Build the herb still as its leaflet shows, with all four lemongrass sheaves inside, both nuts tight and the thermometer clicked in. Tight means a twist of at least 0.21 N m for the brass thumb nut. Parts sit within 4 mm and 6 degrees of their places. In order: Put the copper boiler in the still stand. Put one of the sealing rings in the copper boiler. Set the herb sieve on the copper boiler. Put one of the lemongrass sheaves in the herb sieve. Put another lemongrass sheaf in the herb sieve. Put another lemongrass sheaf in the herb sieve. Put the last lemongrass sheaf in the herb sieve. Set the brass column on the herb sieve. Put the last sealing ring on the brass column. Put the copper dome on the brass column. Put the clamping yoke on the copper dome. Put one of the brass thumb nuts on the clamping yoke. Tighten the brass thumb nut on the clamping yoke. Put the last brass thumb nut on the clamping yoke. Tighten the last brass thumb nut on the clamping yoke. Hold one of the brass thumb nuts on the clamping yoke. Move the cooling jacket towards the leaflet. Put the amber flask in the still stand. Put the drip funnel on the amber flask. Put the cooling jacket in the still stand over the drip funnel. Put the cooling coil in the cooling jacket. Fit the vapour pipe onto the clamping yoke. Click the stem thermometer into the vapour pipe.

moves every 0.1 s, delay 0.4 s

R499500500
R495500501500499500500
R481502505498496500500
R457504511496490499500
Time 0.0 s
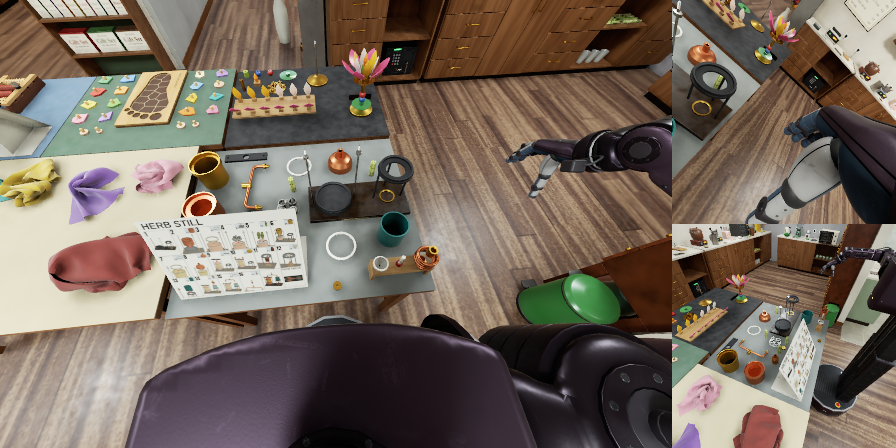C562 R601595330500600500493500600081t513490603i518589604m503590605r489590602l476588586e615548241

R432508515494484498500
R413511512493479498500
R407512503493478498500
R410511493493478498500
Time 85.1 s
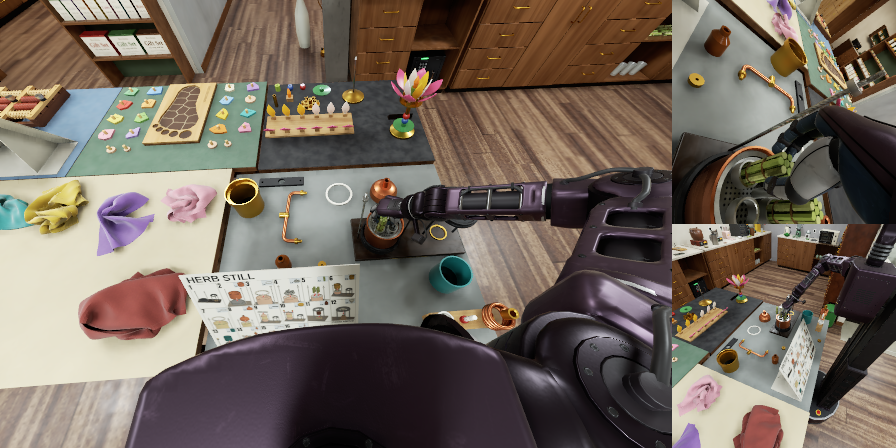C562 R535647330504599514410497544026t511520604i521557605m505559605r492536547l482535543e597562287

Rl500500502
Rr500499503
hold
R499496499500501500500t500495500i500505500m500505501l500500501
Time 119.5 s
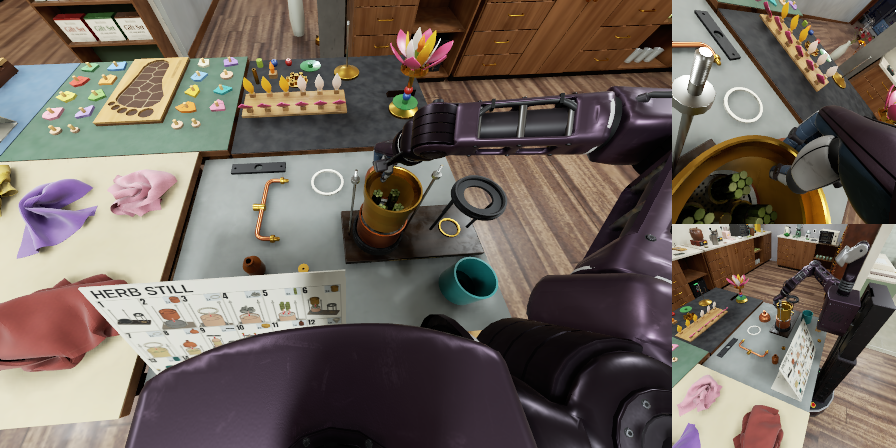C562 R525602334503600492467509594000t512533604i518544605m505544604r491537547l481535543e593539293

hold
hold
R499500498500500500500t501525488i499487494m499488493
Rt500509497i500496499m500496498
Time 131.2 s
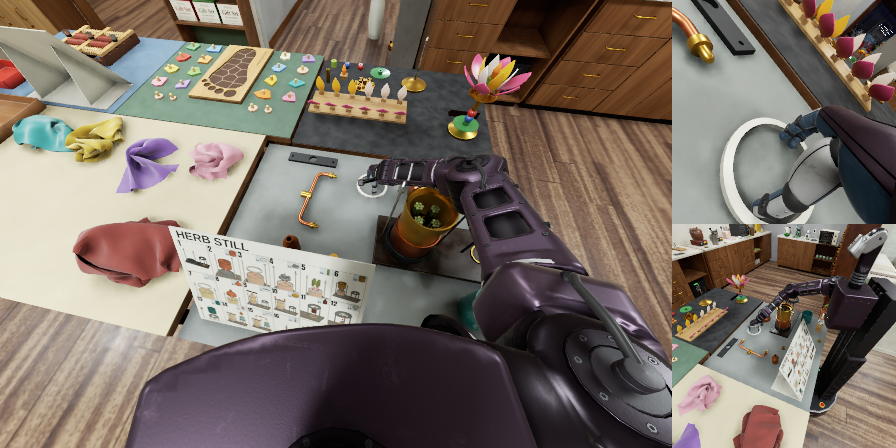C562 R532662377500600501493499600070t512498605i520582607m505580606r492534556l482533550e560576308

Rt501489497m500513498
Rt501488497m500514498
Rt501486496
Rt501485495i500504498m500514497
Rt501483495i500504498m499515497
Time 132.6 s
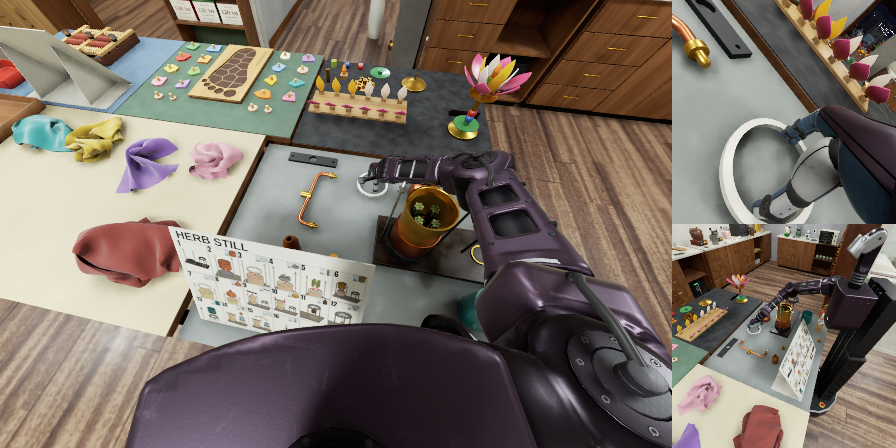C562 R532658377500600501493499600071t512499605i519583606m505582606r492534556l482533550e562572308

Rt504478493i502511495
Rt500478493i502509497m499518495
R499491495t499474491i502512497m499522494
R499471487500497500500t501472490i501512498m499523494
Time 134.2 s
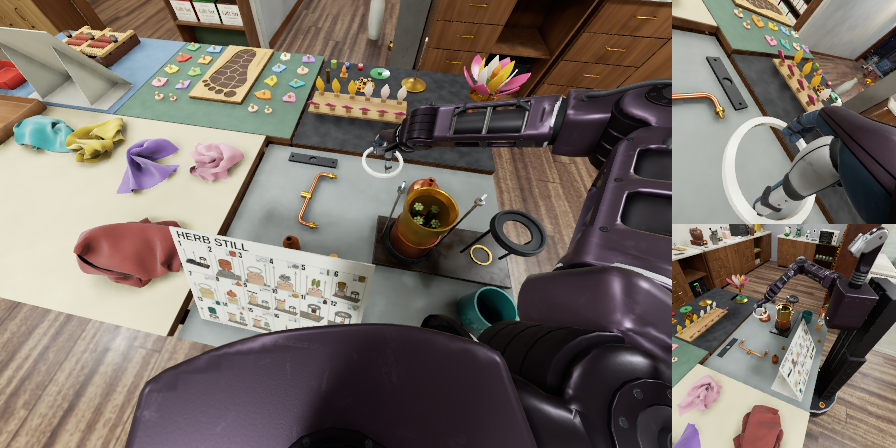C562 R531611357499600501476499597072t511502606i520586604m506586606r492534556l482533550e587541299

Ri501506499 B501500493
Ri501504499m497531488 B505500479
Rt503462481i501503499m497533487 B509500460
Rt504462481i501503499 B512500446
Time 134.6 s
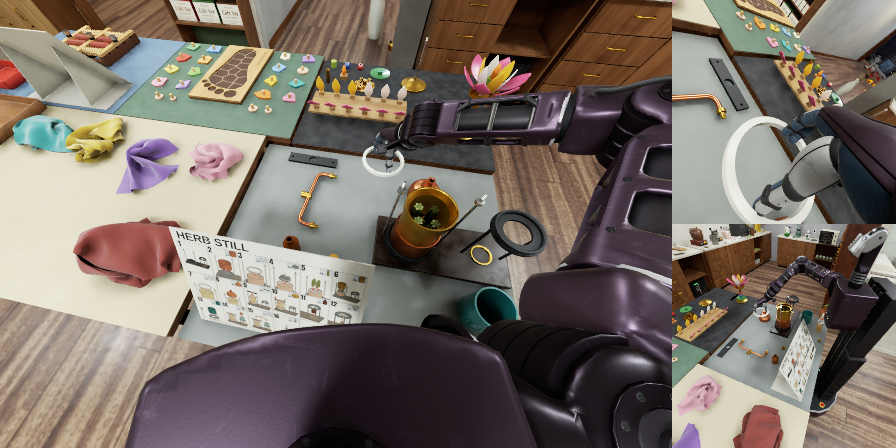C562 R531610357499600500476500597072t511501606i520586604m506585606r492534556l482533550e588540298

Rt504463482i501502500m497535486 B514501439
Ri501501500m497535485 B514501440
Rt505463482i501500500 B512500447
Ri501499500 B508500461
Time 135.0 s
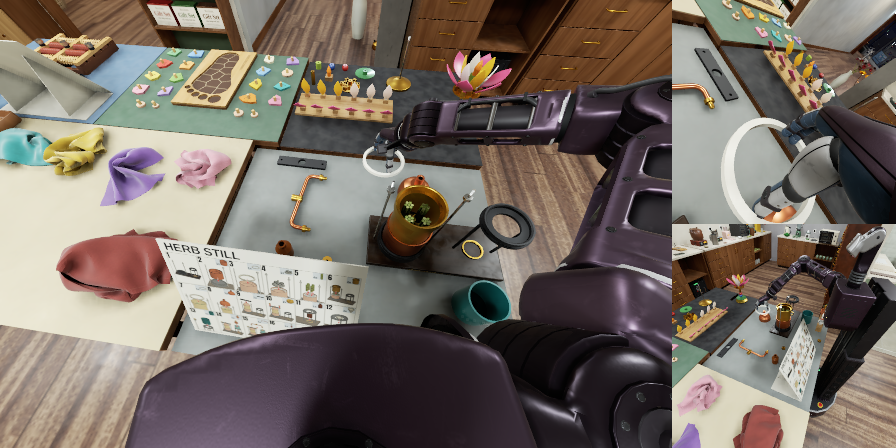C562 R531610357499600500476500597072t511500606i519585605m505584606r492534556l482533550e587540299

Rt505464483i501499501 B504500481
Ri501498501
Rt506465483i500498501
Ri500501500
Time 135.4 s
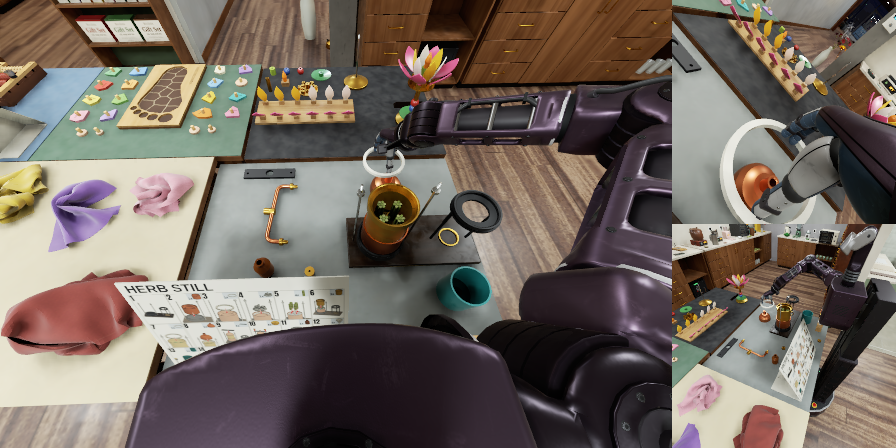C562 R531610357499600500476500597071t512499606i520583605m505583606r492534556l482533550e588540298

Rt506464483i500506499
Ri500507498
Rt506464483i500507498
Rt506463482i500508497
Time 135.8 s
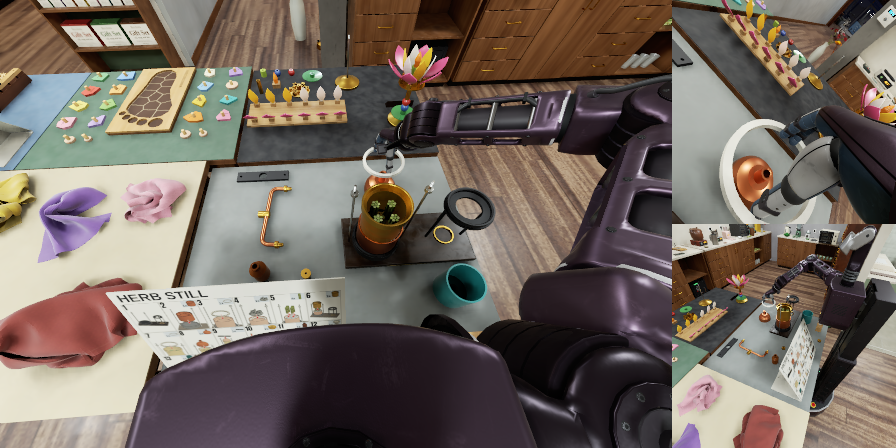C562 R531610357499600500476500597071t512499606i520582606m505582606r492534556l482533550e588540298

Ri500509497m498536486
Ri500509497m499536486
Ri500511496
Ri500512496
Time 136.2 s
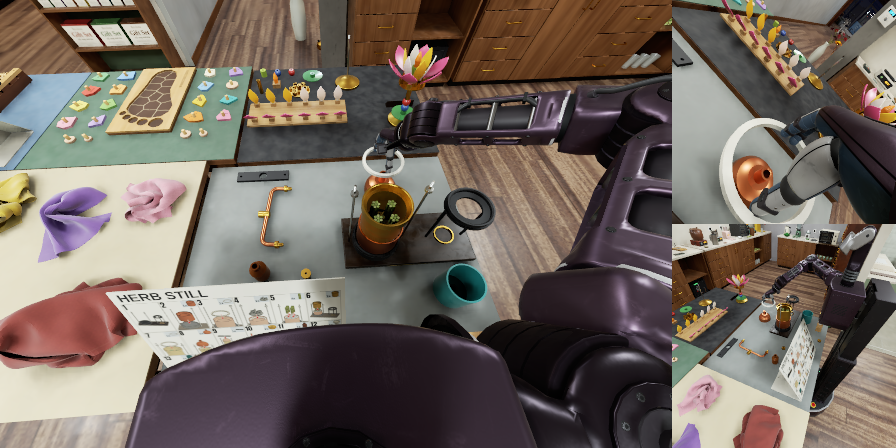C562 R531610357499600500476500597071t514500606i520584606m505584606r492534556l482533550e588540298

R499503499t504462481i500512495e500504500
R499510499i499513495e500511500
R499518499t504461481i499513494e500518500
R499522499i499514494e500522500
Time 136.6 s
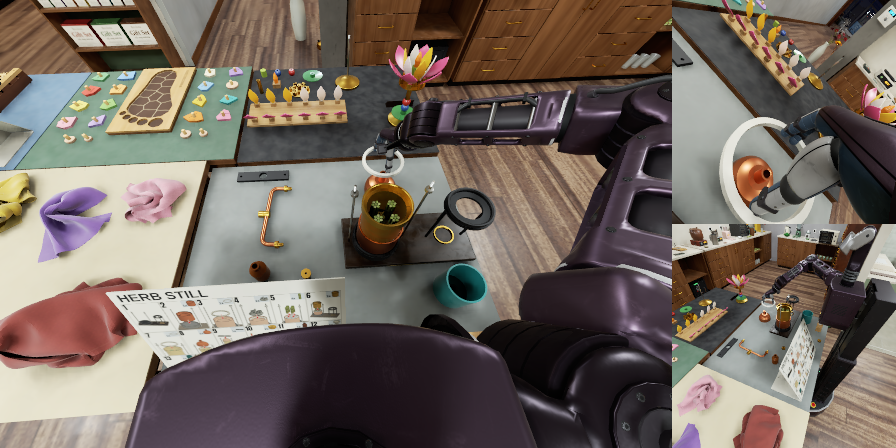C562 R531610357499600500476500597071t514501606i520585606m505584606r492534556l482533550e588540298

R499522499i500515494m499535486e500523500
R499517499i500515493e501519499
R499508499t504461482i500515493
Ri500516493
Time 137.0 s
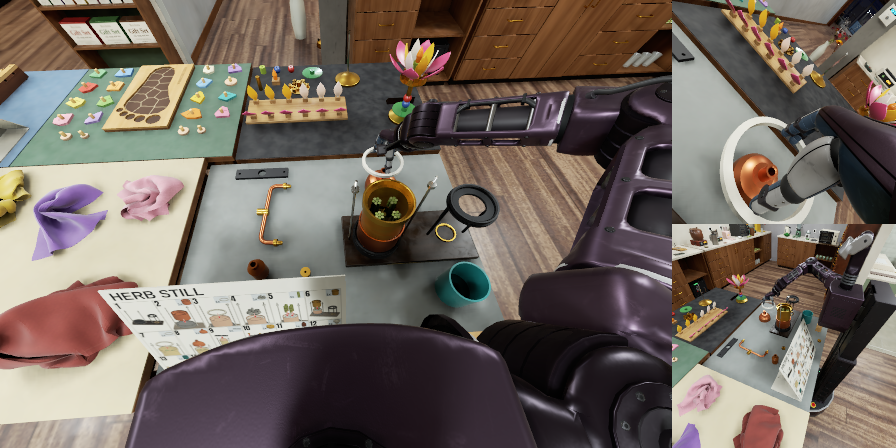C562 R531611357499600500476500597071t515501606i519585606m505585606r492534556l482533550e588539298

Rt503460481
Ri500515493m499533486
Ri500513494
Ri500512495
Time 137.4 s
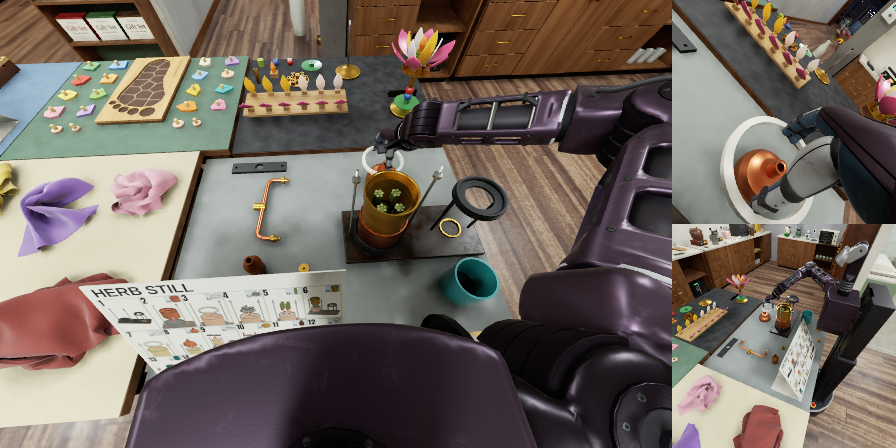C562 R531610357499600500476500597071t515503606i520587604m505586606r492534556l482533550e588540298

Ri500509497
Rt503458480i500508497
hold
hold
Ri500507497
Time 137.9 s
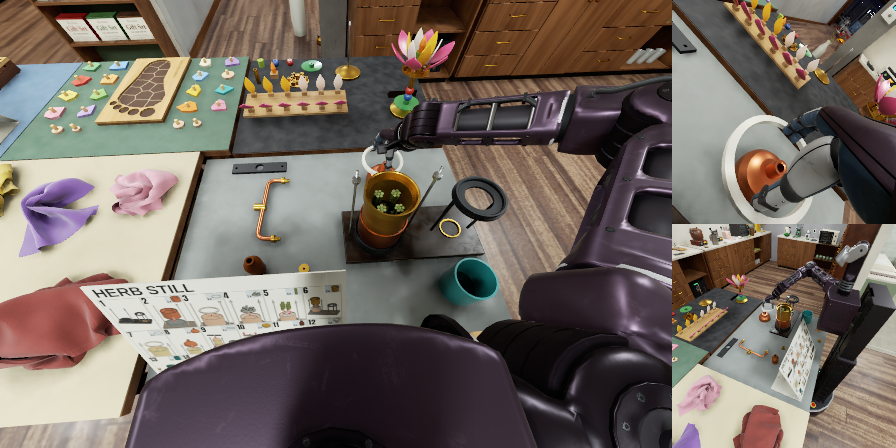C562 R531610357499600500476500597071t514504606i520588604m505587606r492534556l482533550e588540298

hold
Ri500506498
Ri500505498
Ri500503499
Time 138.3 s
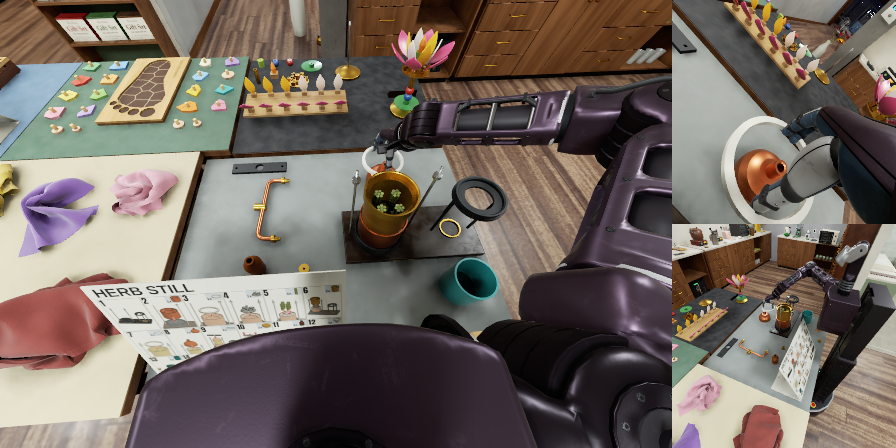C562 R531610357499600500476500597071t514502606i520586605m505586606r492534556l482533550e588540298

Ri500502500
Rt505461481i500500501
Ri500499501
Ri500498500
Ri499498500
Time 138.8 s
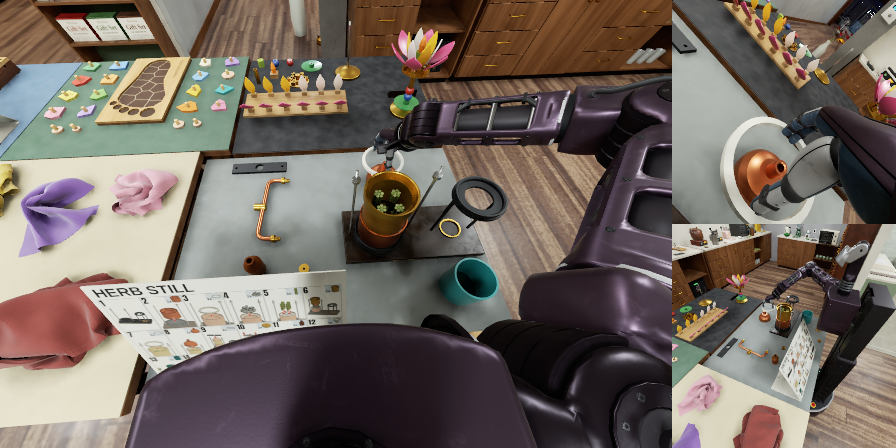C562 R531610357499600500476500597072t514501606i520586604m506585606r492534556l482533550e588540298

R499495499i499498501
R499476497i500504500m498537485
R499457493i501506499
R499450484i501506498
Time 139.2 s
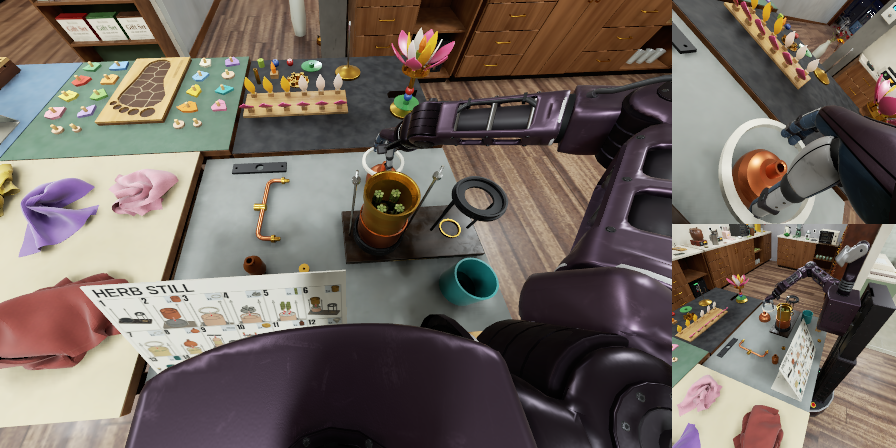C562 R531610357499600500476500597071t513499606i520583605m506583607r492534556l482533550e588540298

R499456476500498500500i501507497m497537485
R498469471500492500500i502508497e515485480
R498482469500485500500i502510496
R498493469499482501500t504463481i502511496
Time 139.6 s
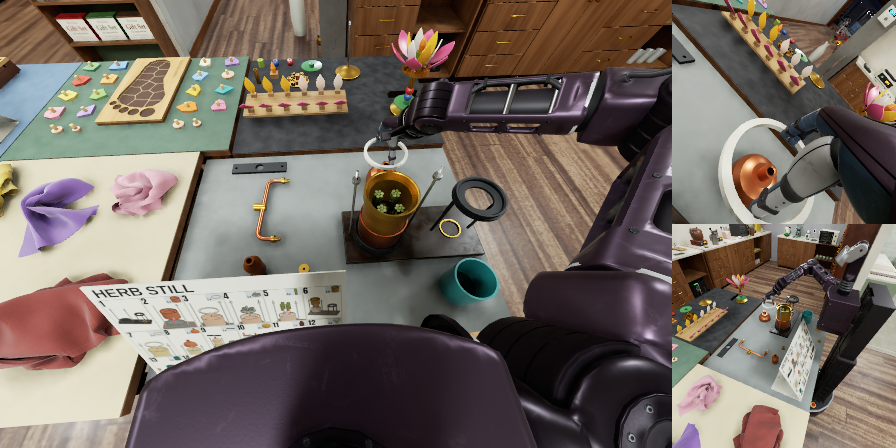C562 R531596354499600500476500597071t514499606i519583606m506583607r492534556l482533550e591534294

R498499468499482501500i502512496
R498502467500482501500i502513495
R498503467500481500500t503463481i502513495m496536485
R498504467500481500500i503514494
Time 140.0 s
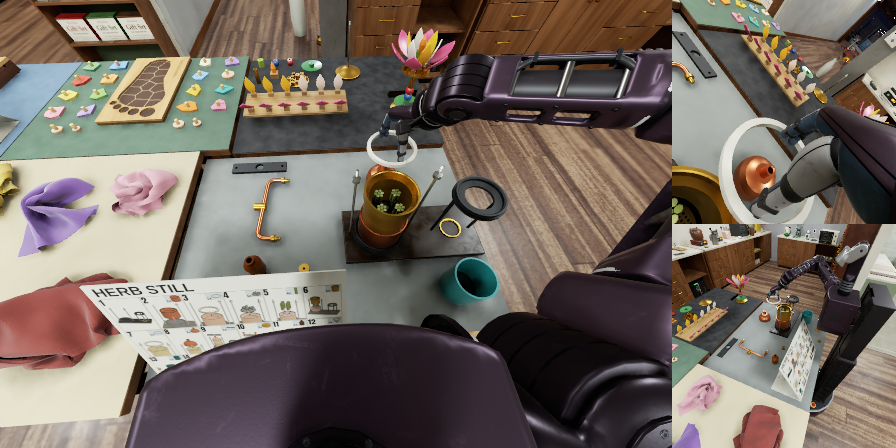C562 R530587344499600501462499593071t514499606i519583606m506583607r492534556l482533550e596530288

R498505469499482501500t502462480i503514494
R499510475499486501500t502461480i503514494
R499513482499490501500i503514494e506505491
R498509490500494500500i503515493
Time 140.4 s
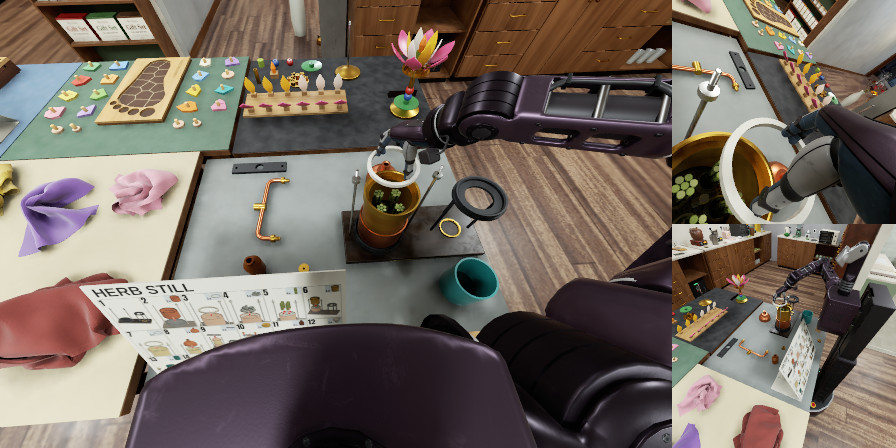C562 R530588330498600500439499579072t513501606i519585605m506584606r492534556l482533550e602533280

R498502496500498500500t502460480m495534486
Rt502460480i504515493
R499500500i504516493m495533486
hold
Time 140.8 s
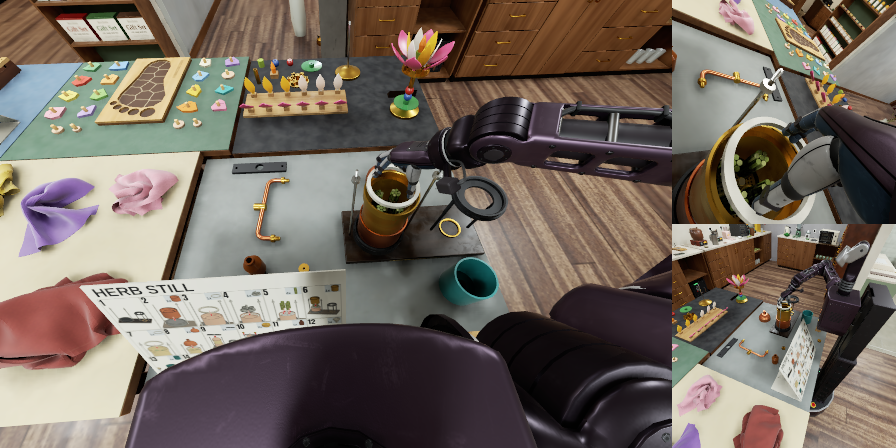C562 R530592321497600499425498567072t512502606i519586605m506586606r492534556l482533550e606536275

Ri504516492
Ri504516492
hold
Ri504517492
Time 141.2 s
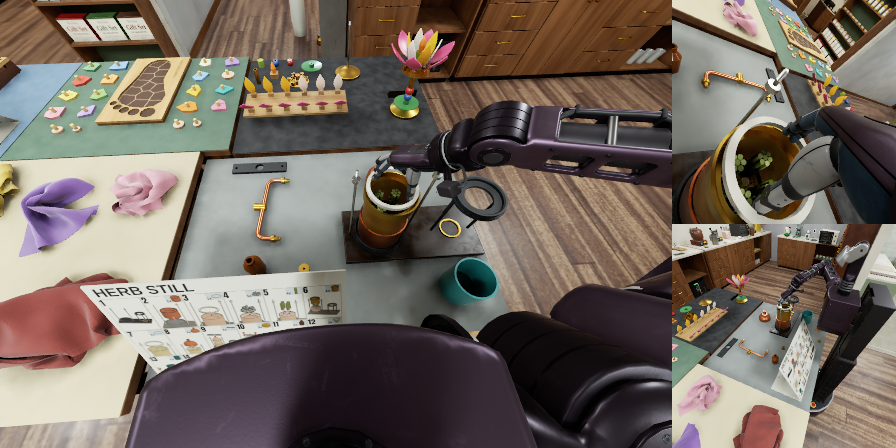C562 R530593321497600499425498566072t512503606i519587605m506586606r492534556l482533550e606536274

Ri504515493m494533486
Ri504514495
Ri504512496
Ri504509497
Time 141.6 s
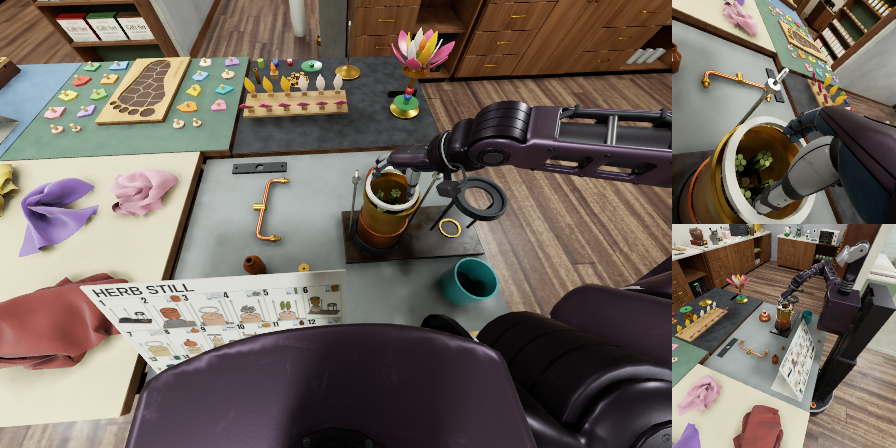C562 R530593321497600499425498566072t512503606i519587604m506587606r492534556l482533550e606536274

R500501499500500499500i504508497
R500503499501500497500i504507497
R500503499501500497500i504506498
Ri504505499
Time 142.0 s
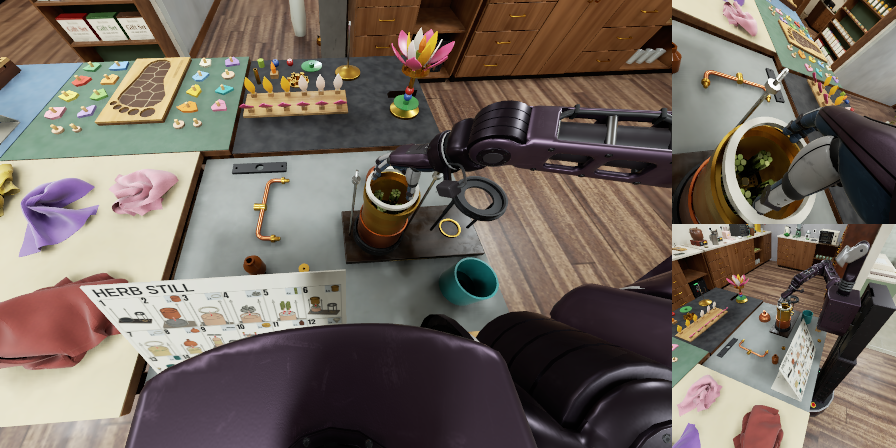C562 R530593321497600499425498566072t512503606i519587604m506586606r492534556l482533550e606536274

Ri504503499
Ri503502499
Ri503502499
Ri502502500
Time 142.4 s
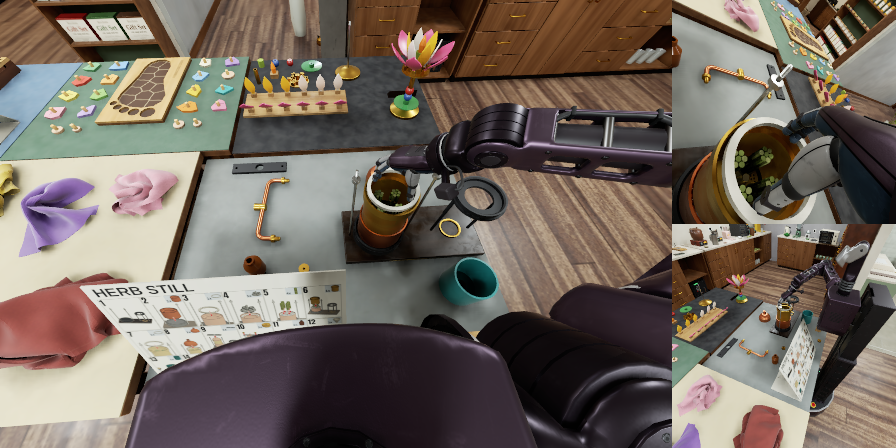C562 R530594320500600500425500566072t512502606i520587605m505586606r492534556l482533550e606536275

Ri502501500
Rt504461480i502500500
Ri501499500
Ri500498500m497535485
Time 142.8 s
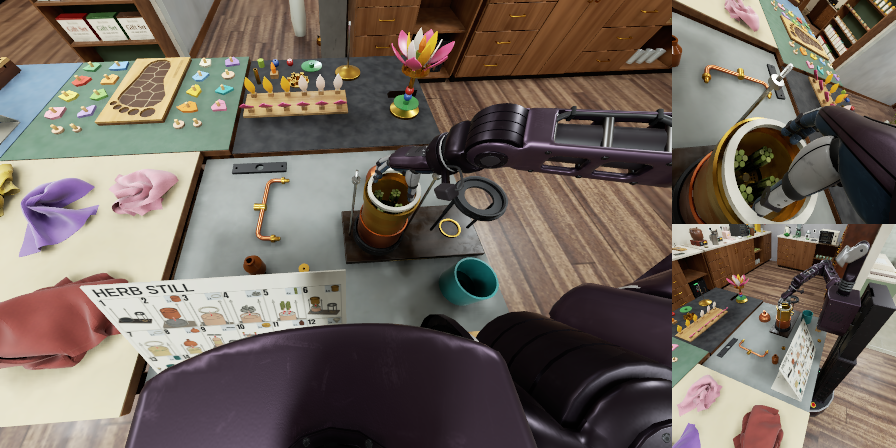C562 R530594320500600500425500566071t511501606i521585605m504585606r492534556l482533550e606536275

Ri500498501
Ri499501500
Ri499506499m498536485
Ri499507499m499536486
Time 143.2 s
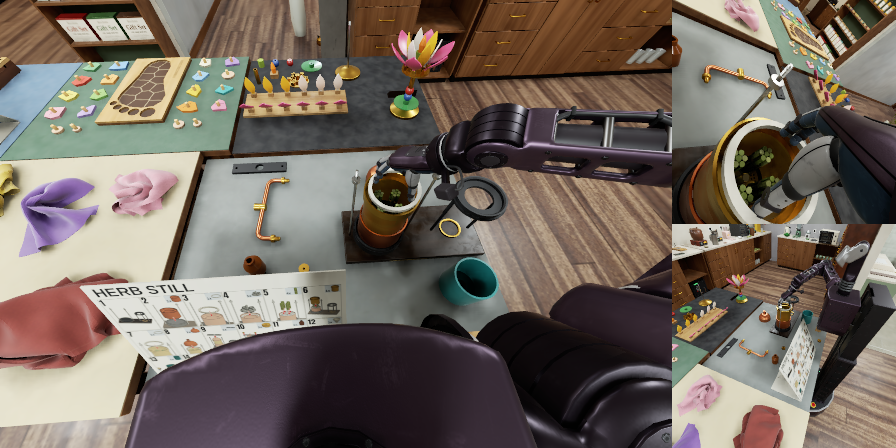C562 R530594320500600500425500566071t511500606i521582606m503583606r492534556l482533550e606536275

Ri499507498
R499501499499500501500t505463481i499509497m500536485
R499503499i500510496m501536485
R499505499i500511496
R499505500i500512495
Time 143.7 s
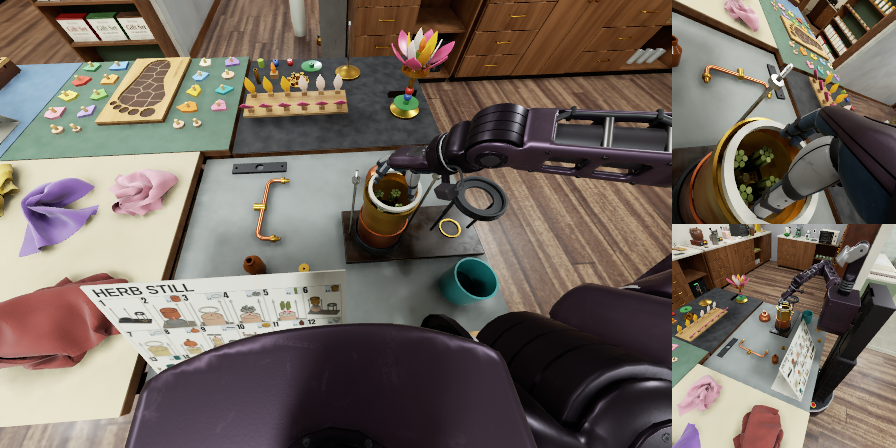C562 R530594320500600500425500566071t511500606i520583606m503583606r492534556l482533550e606536275

R499505500i500513495m500536486
R499504500i500513495
Ri500514494
R499504500i500515493
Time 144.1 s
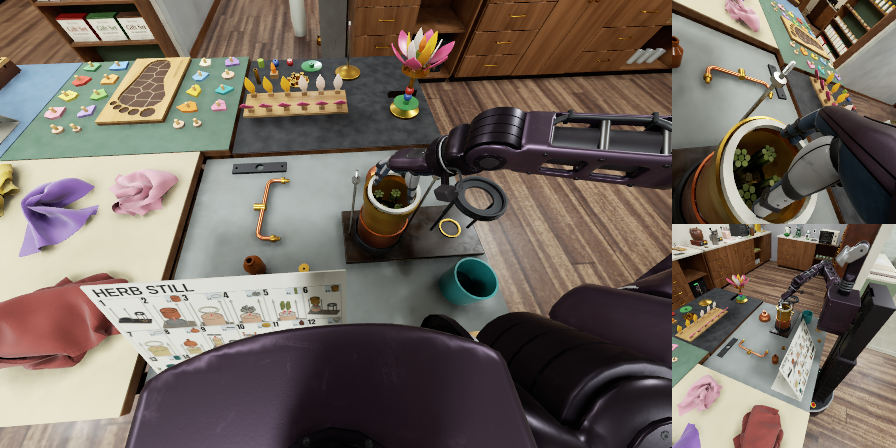C562 R530595320499600499425500566071t512500606i520584606m505584606r492534556l482533550e606537275

R499504500501500501500t504463481i500516493
Ri500517492
Ri501517492
Ri501517492
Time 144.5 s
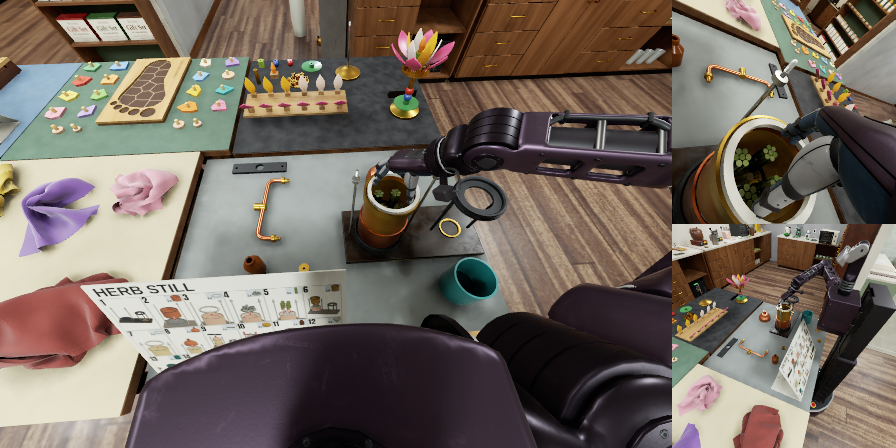C562 R530596320499600499425500566071t512500606i520584606m505584606r492534556l482533550e606537276

R498499500i502518491
R497498501t503462481
R497500502i502519491
R498502501
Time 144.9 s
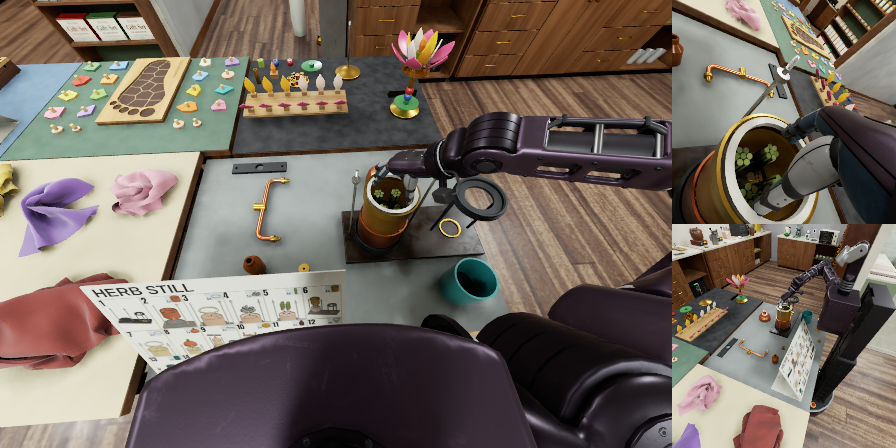C562 R530597320498600499425499566072t512501606i519586605m506585606r492534556l482533550e606537275

R498503500i502520490m498534485
hold
Rt503461482i502520490
hold
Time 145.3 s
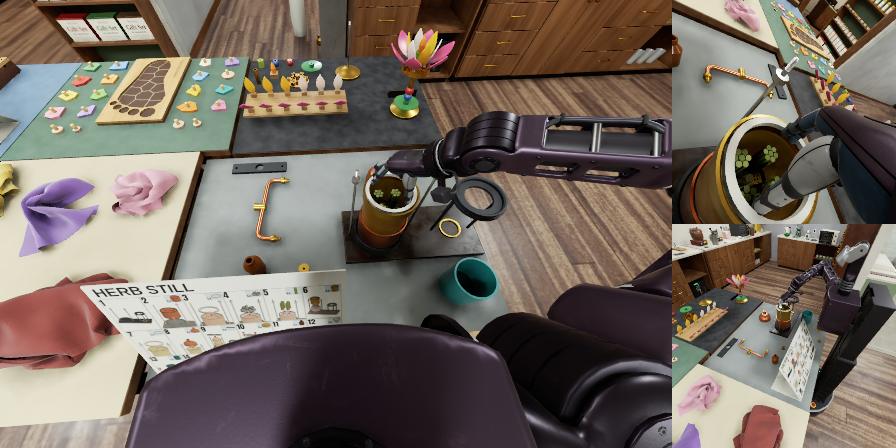C562 R530597321498600499425499566072t512502606i519586605m506586606r492534556l482533550e606537276

Ri502519490m497532486
Rt502459481
R499501500i502518490
R500501498501500499500
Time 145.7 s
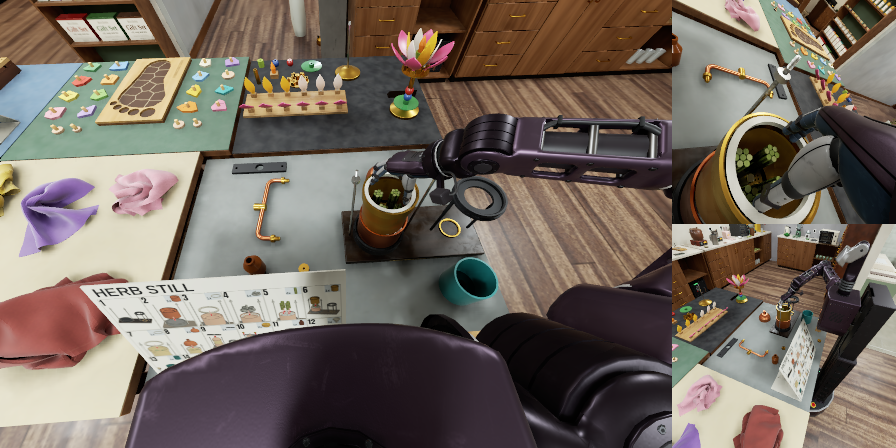C562 R529597321498600500425499566072t513505607i520589604m506588606r492534556l482533550e605537276

R501503498i503518490m496530486
R500505499
R499505500t503459481
hold
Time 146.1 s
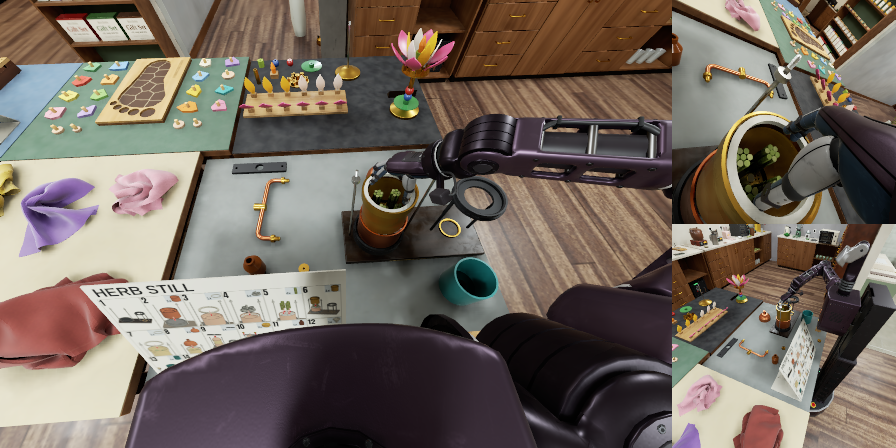C562 R530598321499600500425499566072t512505607i519589604m506589606r492534556l482533550e606538276

Rt503459482
Ri504518490m496531486
Rt503465486i503514493m496525490
R498500501t501486496i501492501m499495500
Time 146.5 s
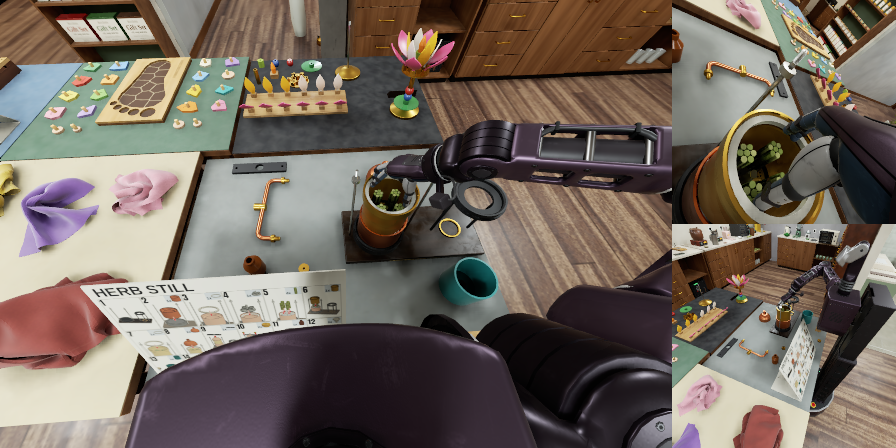C562 R530599320499600500425499566071t512505607i519589604m506589605r492534556l482533550e606538276

R497500502t500492497i501489501m499490500
R496500502t500494498i501490500m500490500
R496500502m500495500
Rt500502499i500499499m500497500
Rt500504500
R499500500t500501500i500499500
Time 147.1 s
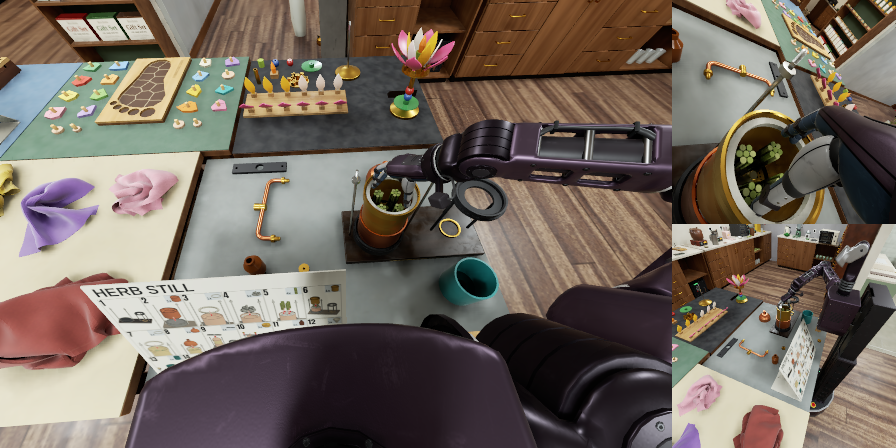C562 R530599321499600500425499566071t513500606i520582606m505583605r492534556l482533550e606538276

Rt500514501i499492501m500492500r500500498l501500499
Rt500501500i500500501m500499500r500500499l501500500
R500489504i500502500
R501472512500502500500m500504500r500500501l500500501
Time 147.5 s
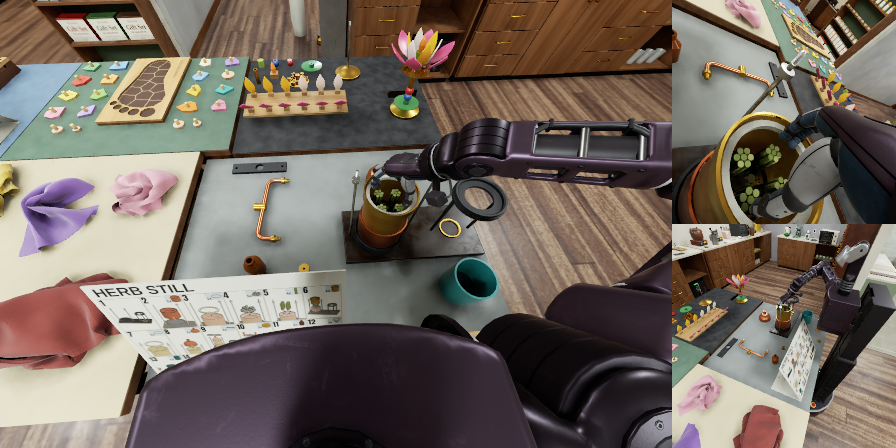C562 R529599321499600500425499566064t513501605i520577605m505577605r492534556l482533550e605538278

R503468526501504500500
R506477542500506500500e490487512
R509486553500507499500e485488519
R509490556500507499500e483490521
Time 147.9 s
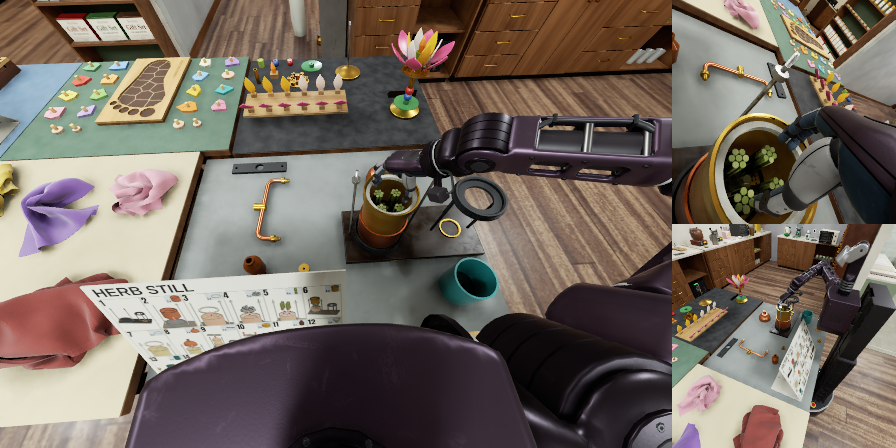C562 R529594324499600500426499567061t513503605i520576606m505576605r492534555l482533550e605536277

R509499552500507500500e482496522
R508512547501508500500
R506516532501506499500
R502510514501503499500
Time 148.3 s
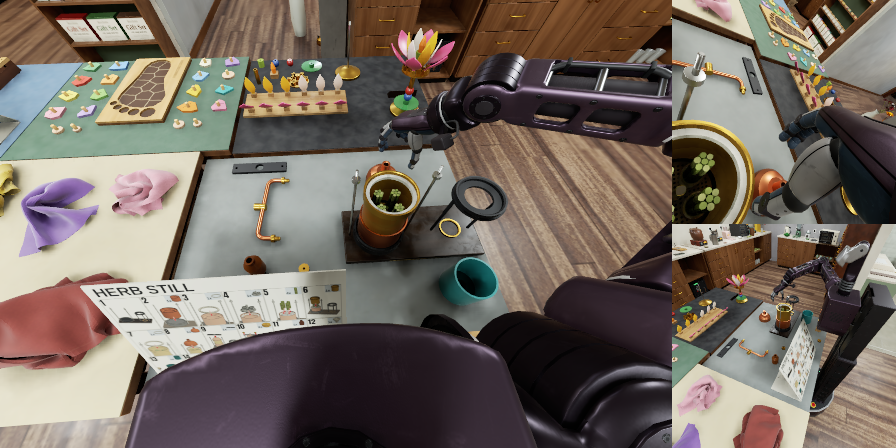C562 R533587341499600500431499572062t513502605i520576605m505577605r492534556l482533550e601532282

hold
hold
hold
R499500500
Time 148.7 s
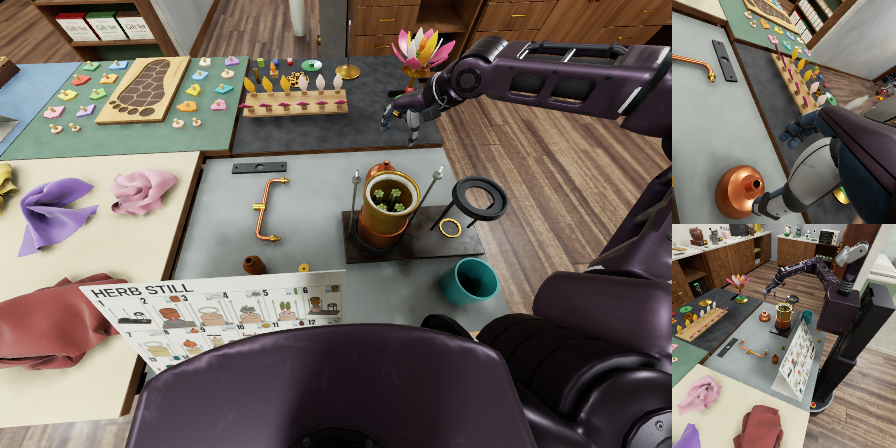C562 R536591357500600500438500578062t513502605i520576605m505577605r492534556l482533550e594532290

R499501500
R499506499e500506500
R499514499e501514499
R499520499e501521500
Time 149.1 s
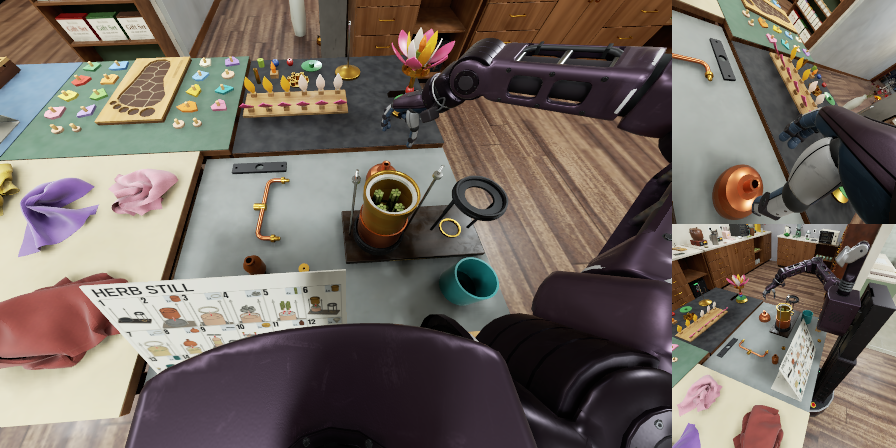C562 R536591358500600501438499578062t513502605i520576605m505577605r492534556l482533550e594532291

R499522499e501521500
R499518499e500518499
R499510499e500513499
hold
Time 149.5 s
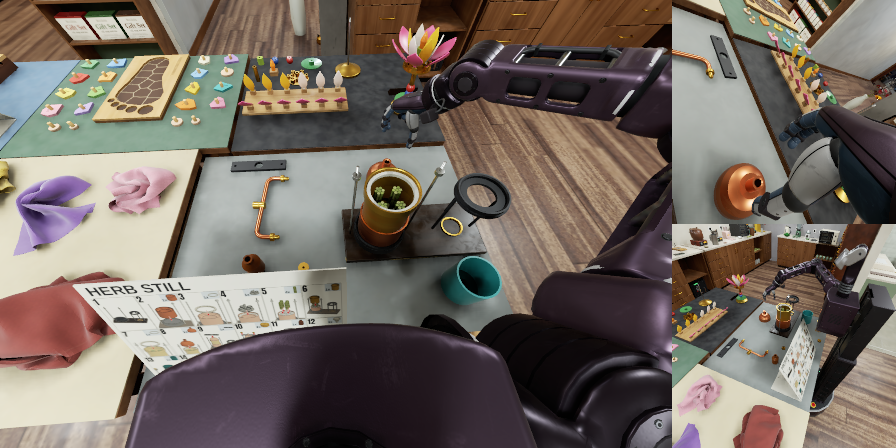C562 R536591358500600501438499578062t513502605i520576605m505577605r492534556l482533550e594531291

hold
hold
hold
R499503501
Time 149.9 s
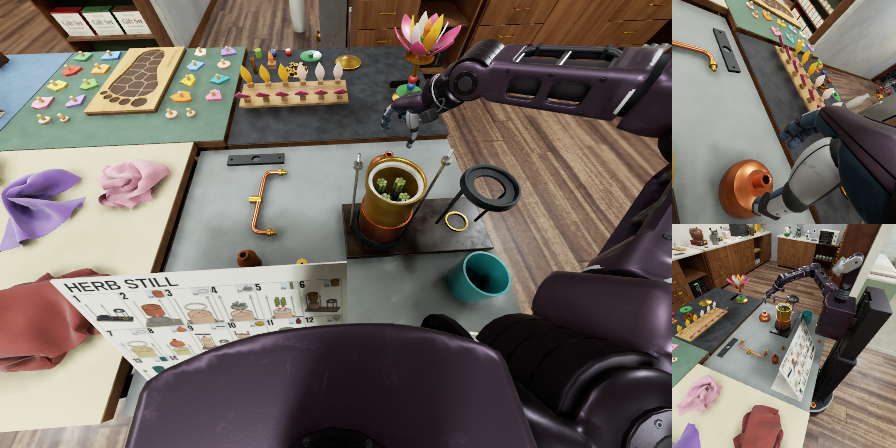C562 R536591358500600501438499578062t513502605i520576605m505577605r492534556l482533550e594532291

R501518512500496500500
R504533524500491500500
R505541531500490500500
R505540529500490500500
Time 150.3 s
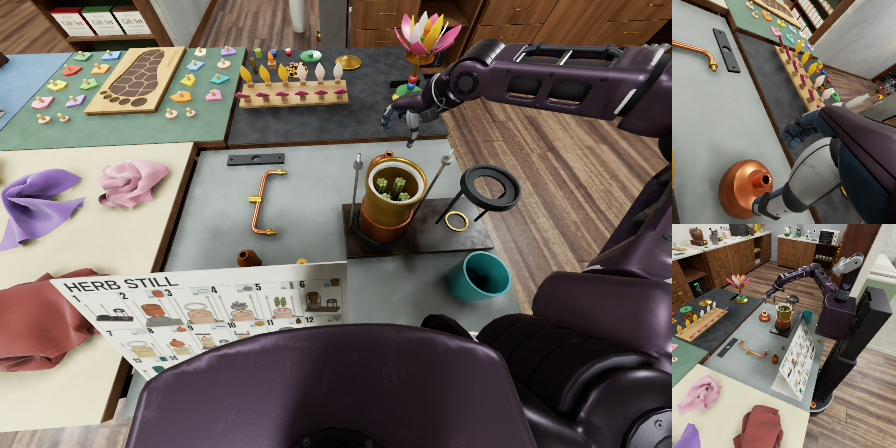C562 R536591358500600501438499578062t513502605i520576605m505577605r492534556l482533550e593532291

R503536522500492499500
R502530514501495499500
R500518506501498500500
R500506501
